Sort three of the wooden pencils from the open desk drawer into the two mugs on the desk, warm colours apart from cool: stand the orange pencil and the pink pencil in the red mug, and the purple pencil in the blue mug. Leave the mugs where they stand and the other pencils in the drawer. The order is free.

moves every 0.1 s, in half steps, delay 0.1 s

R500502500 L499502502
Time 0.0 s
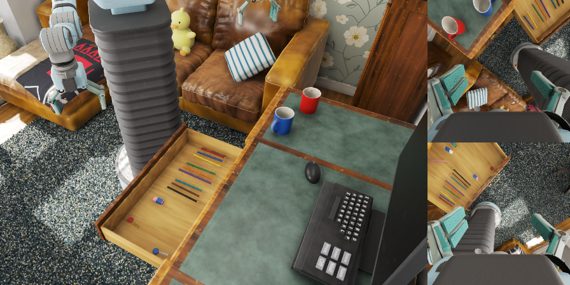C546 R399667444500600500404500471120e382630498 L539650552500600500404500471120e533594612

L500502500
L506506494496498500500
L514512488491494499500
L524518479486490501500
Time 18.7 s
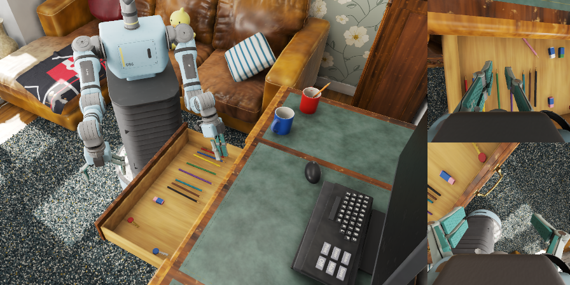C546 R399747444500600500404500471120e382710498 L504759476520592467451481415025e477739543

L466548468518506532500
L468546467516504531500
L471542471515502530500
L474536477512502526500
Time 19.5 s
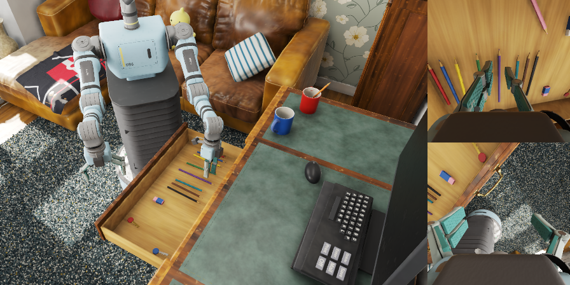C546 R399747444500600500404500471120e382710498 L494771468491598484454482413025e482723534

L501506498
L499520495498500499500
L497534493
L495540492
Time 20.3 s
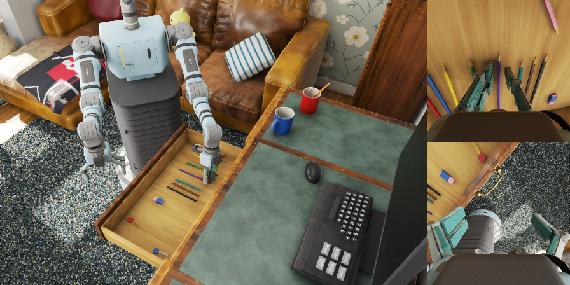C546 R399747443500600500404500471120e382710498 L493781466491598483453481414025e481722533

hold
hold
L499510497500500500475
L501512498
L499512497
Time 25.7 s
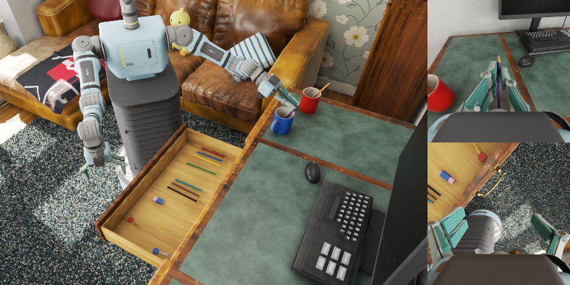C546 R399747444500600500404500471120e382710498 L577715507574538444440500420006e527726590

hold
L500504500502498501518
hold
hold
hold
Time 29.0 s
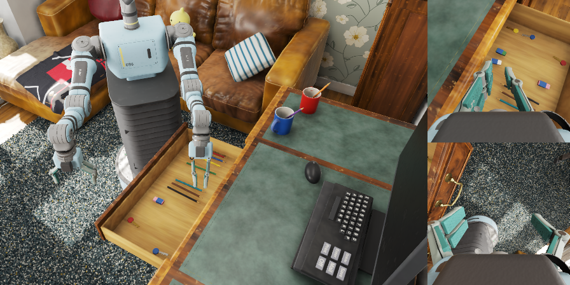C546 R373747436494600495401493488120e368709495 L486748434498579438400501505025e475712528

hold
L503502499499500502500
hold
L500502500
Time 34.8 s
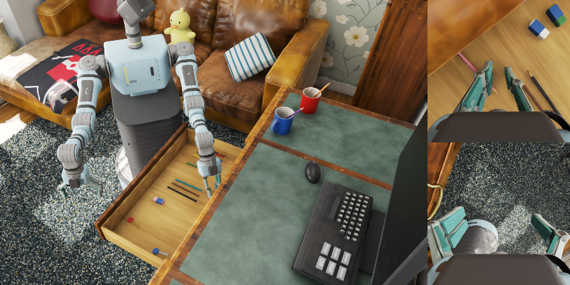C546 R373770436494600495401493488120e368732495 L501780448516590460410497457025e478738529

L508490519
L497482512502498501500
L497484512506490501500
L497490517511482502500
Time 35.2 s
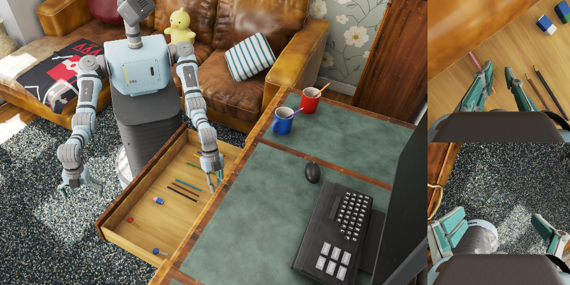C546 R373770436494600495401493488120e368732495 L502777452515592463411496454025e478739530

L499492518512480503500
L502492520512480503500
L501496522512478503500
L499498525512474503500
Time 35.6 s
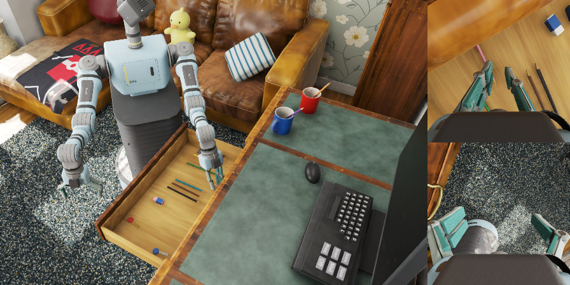C546 R373770436494600495401493488120e368732495 L502775456518595473419499441025e478735528

L499498525514474504500
L501498522515476502500
L501500514509486501500
hold
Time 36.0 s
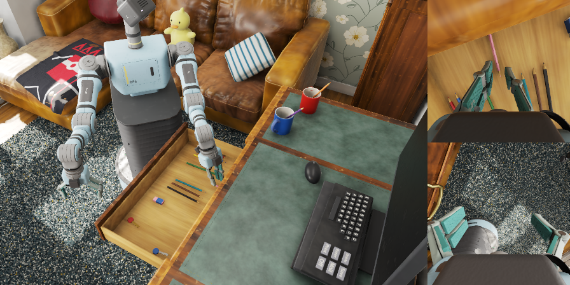C546 R373770436494600495401493488120e368732495 L502774461520597486431504428025e477729527

hold
hold
L501506498497488501500
L505512496496478500500
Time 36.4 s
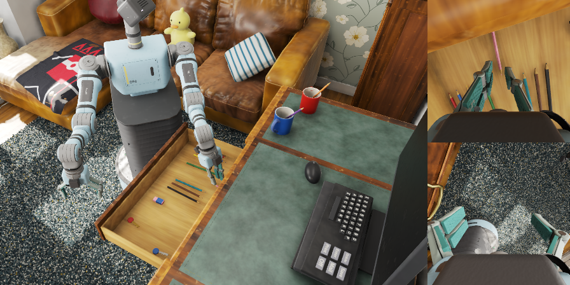C546 R373770436494600495401493488120e368732495 L502774461520597486432504427025e477730527

L506514494494474499500
L503516495491476499500
L503518495494484499500
L505522496
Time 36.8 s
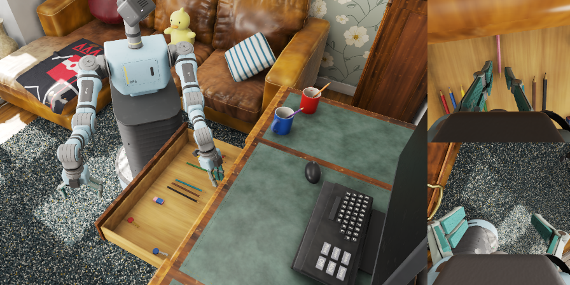C546 R373770436494600495401493488120e368732495 L503777460523596485446500416025e477730527

L505522496500500500500
L504520498
hold
hold
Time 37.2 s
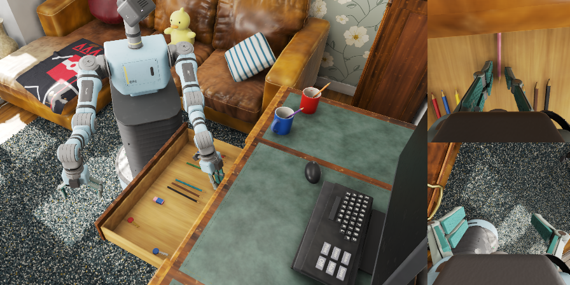C546 R373770436494600495401493488120e368732495 L504781460524596486447500415025e477728526

hold
L501506498500500500483
L501508498
hold
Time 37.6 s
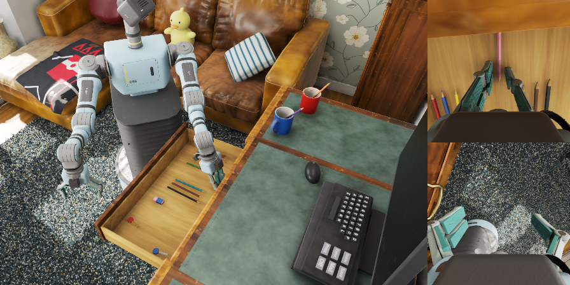C546 R373769436494600495401493488120e368732495 L504781460524596486447501415016e477728526

hold
hold
hold
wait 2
L496504502501500503500
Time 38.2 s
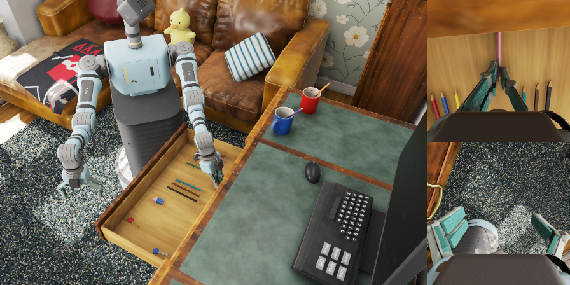C546 R373769436494600495401493488120e368732495 L504781460524596486447501415007e477728526

L491502507503500507500
L486502512505500510500
L484502516507500511500
L481504519507500511500
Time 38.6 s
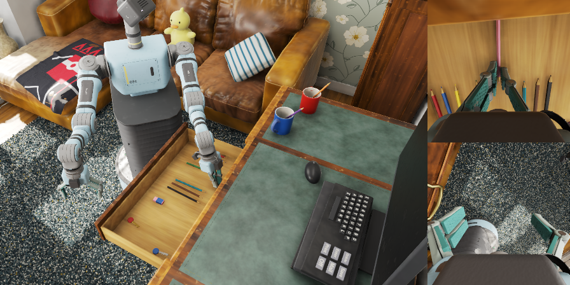C546 R373770436494600495401493488120e368732495 L501781462518598489447500415007e478729527

L480504518507500511500
L480504518508500514500
L483504518509500512500
L490504513505500508500
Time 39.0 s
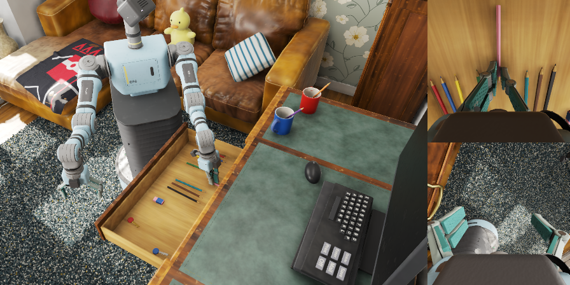C546 R373770436494600495401493488120e368732495 L497781465509599494447500415007e478730527

hold
L499504502
hold
L500504500502500501517
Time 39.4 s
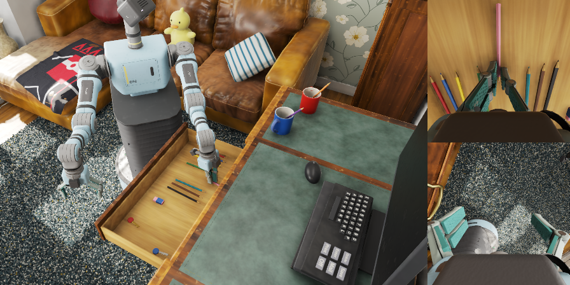C546 R373770436494600495401493488120e368732495 L497781466508600495447500415007e478731527

L500502500
L500500500
L505502499498500508500
L507504500496500514500
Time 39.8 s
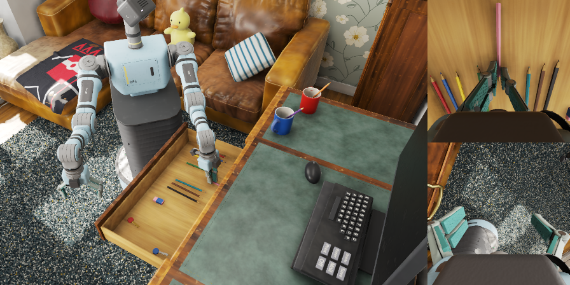C546 R373770436494600495401493488120e368732495 L497781466506600495447499415009e479730527

L505504499
hold
hold
hold
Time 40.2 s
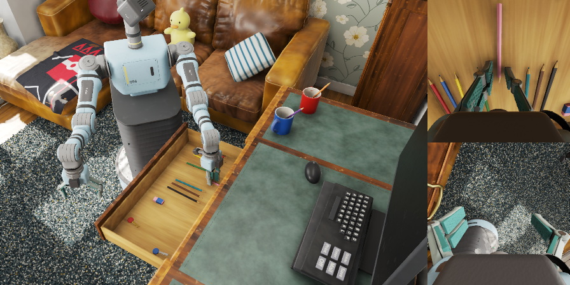C546 R373770436494600495401493488120e368732495 L497781466502600494447496415024e481728527

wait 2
L503506499500502500476
L503510499
hold
L499508497
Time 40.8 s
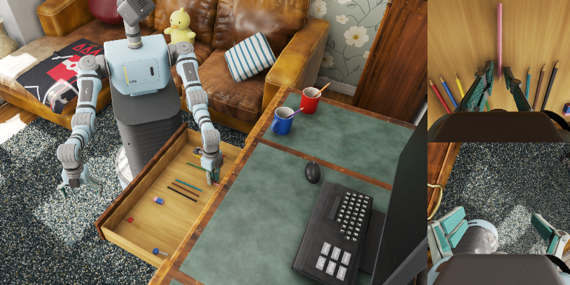C546 R373769436494600495401493488120e368732495 L498782466501600495446496416010e481728527

L499506497
hold
hold
hold
L491498499498514496500
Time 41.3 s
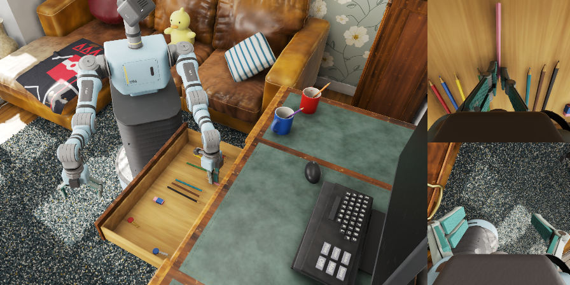C546 R373769436494600495401493488120e368732495 L498782466501600494446496416006e481728527

L482488499497530493500
L478482501497536493500
L478478501497536493500
L480478502495536492500
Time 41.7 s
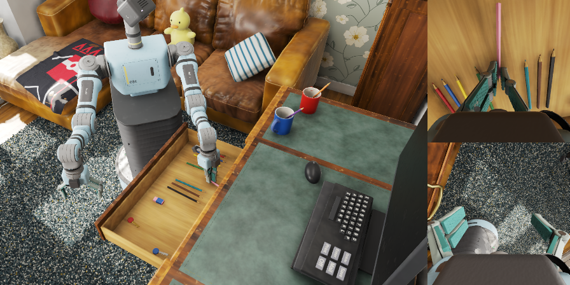C546 R373770436494600495401493488120e368732495 L494779466504600491430496429006e477736528

L484478500496536491500
L486478496496536491500
L487476495496536491500
L490474494495536490500
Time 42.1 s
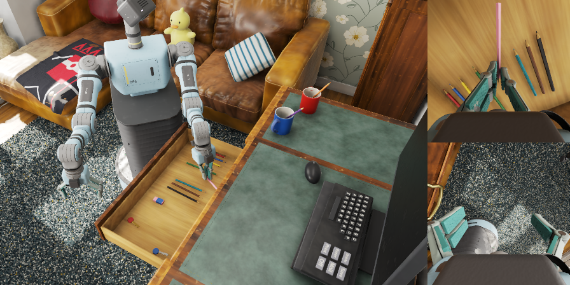C546 R373770436494600495401493488120e368732495 L491773466508599486414500450006e474739529

L493472491493536489500
L497472489493534489500
L500470488492534486500
L504468486493532484500
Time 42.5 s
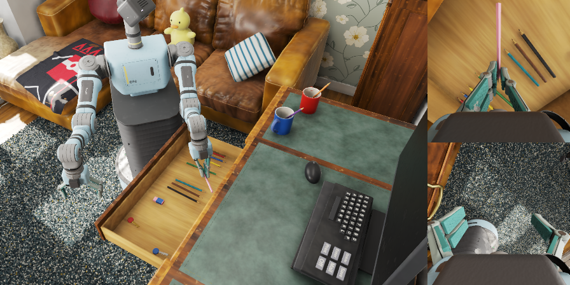C546 R373770436494600495401493488120e368732495 L490767464511597478404505474006e472739529

L508468486491532483500
L514462488491530480500
L522460490492528479500
L531456495493528477500
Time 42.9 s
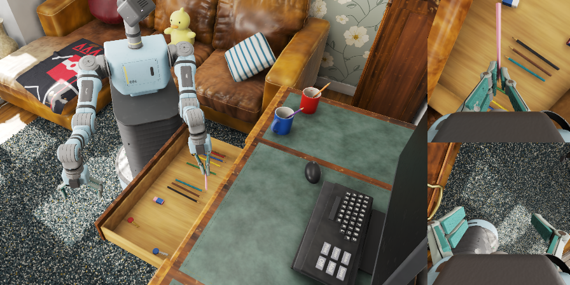C546 R373770436494600495401493488120e368732495 L492759461518593469402517496006e472738528

L544450501492526474500
L557446511492520470500
L570442519492516467500
L578442526494512466500
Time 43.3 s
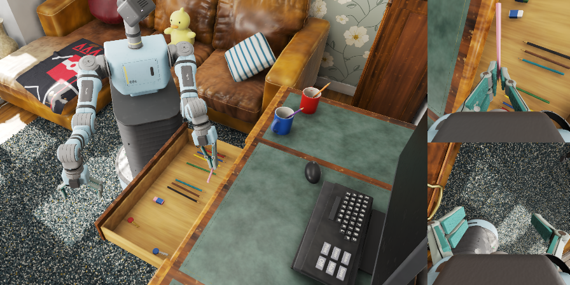C546 R373770436494600495401493488120e368732495 L502747462529587459408537512006e475738529

L582444530497508466500
L587446534500504465500
L588448532503500467500
L591446531508498467500
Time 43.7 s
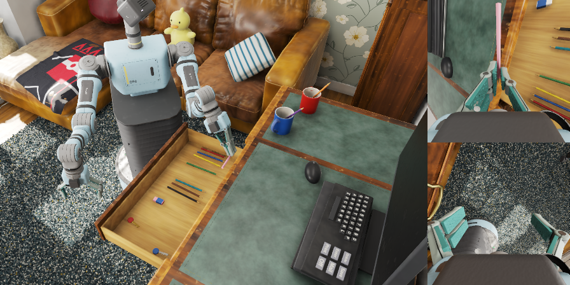C546 R373770436494600495401493488120e368732495 L520735468547577456420558517006e483737531

L592446529511498467500
L591448527512498468500
L595448524515500467500
L593450523518500469500
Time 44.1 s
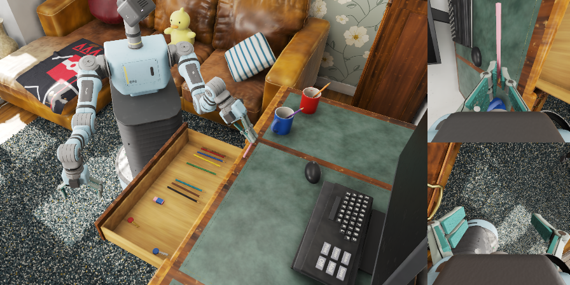C546 R373770436494600495401493488120e368732495 L540723474563568462435573523006e491731531

L592452525522500471500
L593452528525500470500
L593454532526502472500
L590458537529502475500
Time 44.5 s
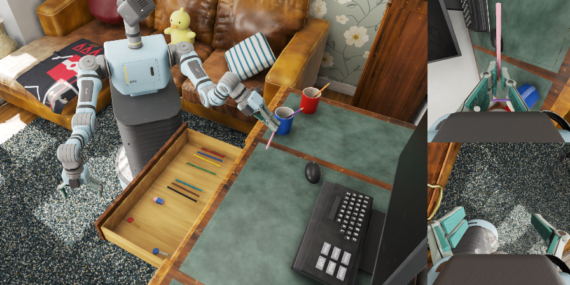C546 R373770436494600495401493488120e368732495 L560712479576559473451579536006e498721533

L588462543531502476500
L585466549531502479500
L580470553532504482500
L575474561534502483500
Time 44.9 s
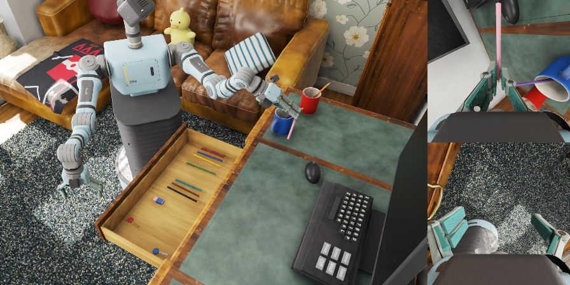C546 R373770436494600495401493488120e368732495 L578704488584552484464575556006e505713537

L573476569534502483500
L567478580534500483500
L560480587533498485500
L551484594534494486500
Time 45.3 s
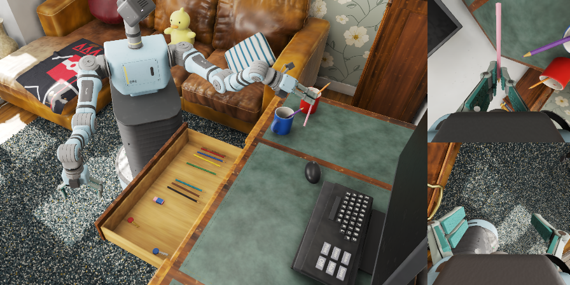C546 R373770436494600495401493488120e368732495 L593698503590544494474563573006e513713543

L545486599534492486500
L537492601535492488500
L531496605534492490500
L524502603536490491500
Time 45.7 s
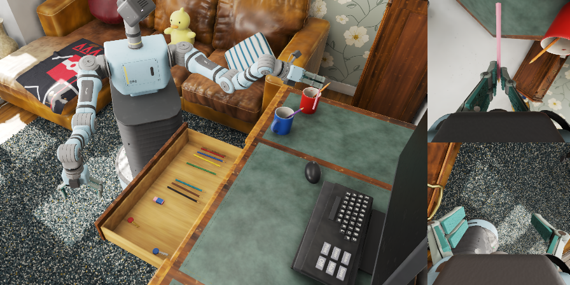C546 R373770436494600495401493488120e368732495 L602695524593535508476545586006e520720552

L521506597536490494500
L519508588534490494500
L516508575530492497500
L509506543
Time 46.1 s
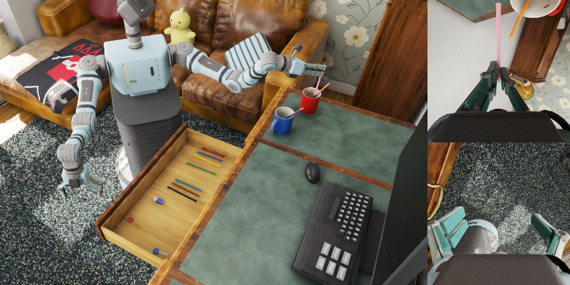C546 R373770436494600495401493488120e368732495 L607695544594526521473524593006e526727563

L504504516506498501500
hold
hold
L495530497498498499500
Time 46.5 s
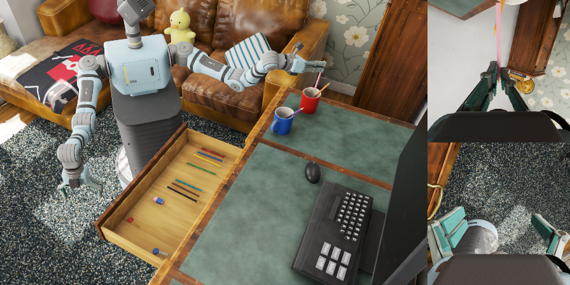C546 R373770436494600495401493488120e368732495 L608696548594525524471518594006e527727564

L494560494
L495580492
L495590490
L493586491
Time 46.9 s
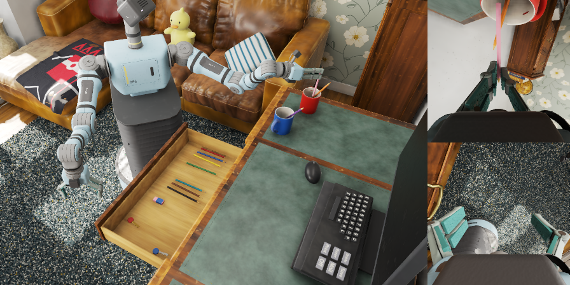C546 R373770436494600495401493488120e368732495 L607708546594524524471519594006e527737570

L495572492
L497552493
L498536496
L498518499
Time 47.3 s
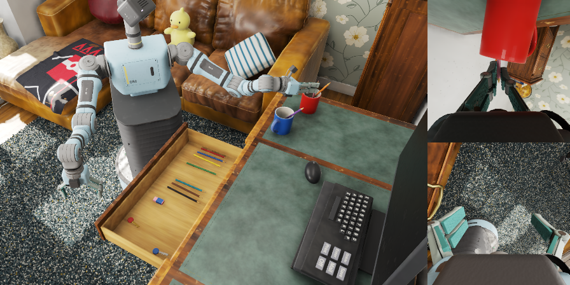C546 R373770436494600495401493488120e368732495 L606722544594524524471519594006e525743573

hold
L499502502
hold
L500502500500500500518
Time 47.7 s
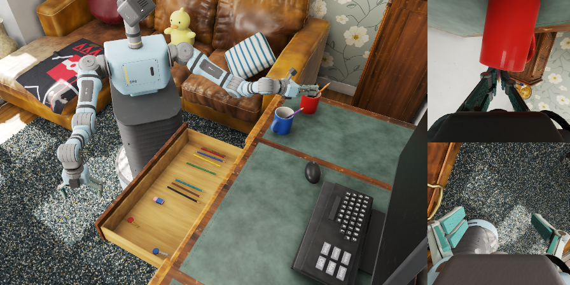C546 R373770436494600495401493488120e368732495 L606723544594525524471519594006e525743573

hold
hold
hold
L497500501
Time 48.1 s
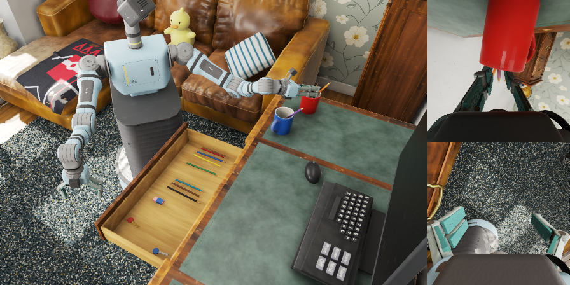C546 R373770436494600495401493488120e368732495 L606723544594525524471519594025e525743573

L483492497
L467482492
L458476489
L453474488
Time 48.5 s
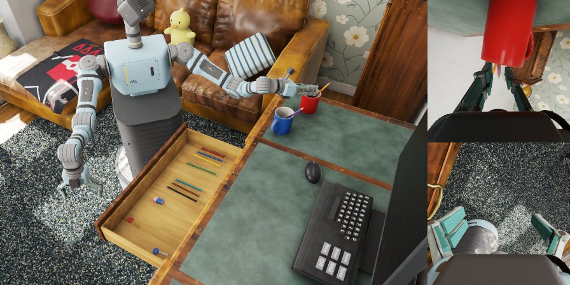C546 R373770436494600495401493488120e368732495 L601720543594525524471519594025e524744571

L452474487
L452472487
L452470487
L449470488
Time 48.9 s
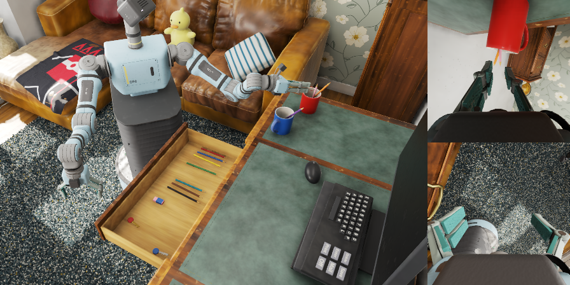C546 R373770436494600495401493488120e368732495 L591714540594525524471519594025e521744565

L435460484
L419450480
L425452481
L442464484
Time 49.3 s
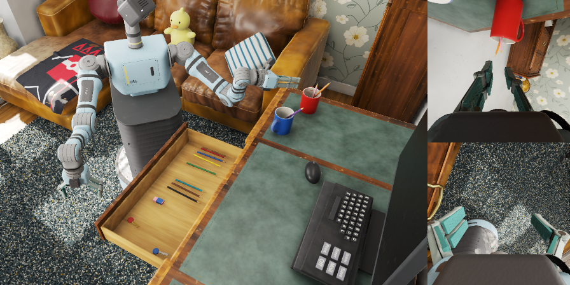C546 R373769436494600495401493488120e368732495 L576705537594525523472519594025e513742552

L469482493
L489496498
hold
hold
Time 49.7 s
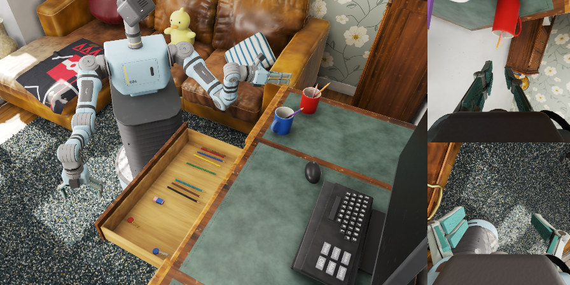C546 R373770436494600495401493488120e368732495 L570701535594525524471519594025e510741548

hold
hold
hold
hold
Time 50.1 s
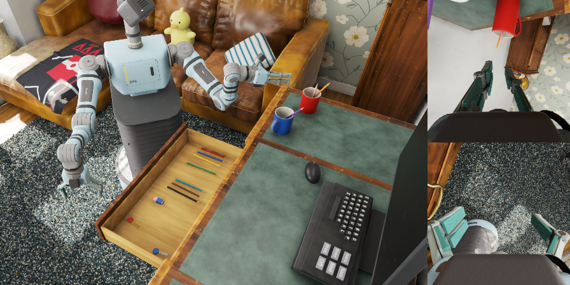C546 R373770436494600495401493488120e368732495 L570701535594525524471519594025e510741548

hold
hold
hold
hold
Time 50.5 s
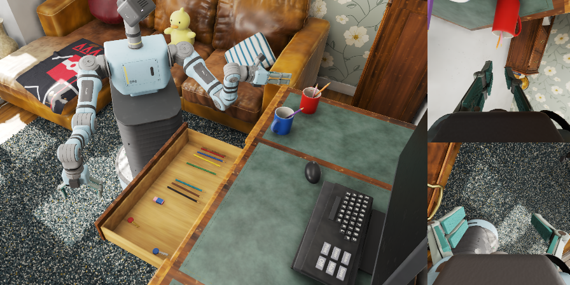C546 R373770436494600495401493488120e368732495 L570701535594525524471519594025e510741548

done
